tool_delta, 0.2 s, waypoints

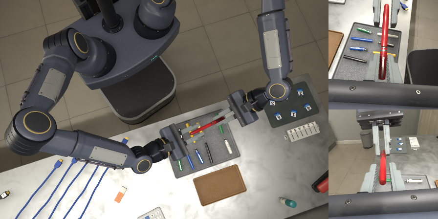R 118 824 95, 87 25 43, 44 1 -90, 21. L 192 835 132, -66 68 -32, -44 0 90, 12. Base. Camera 1011, 0 98 20, 100 0 0

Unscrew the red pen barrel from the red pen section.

R500500500499500556500 L500500500500500500488 B500500500
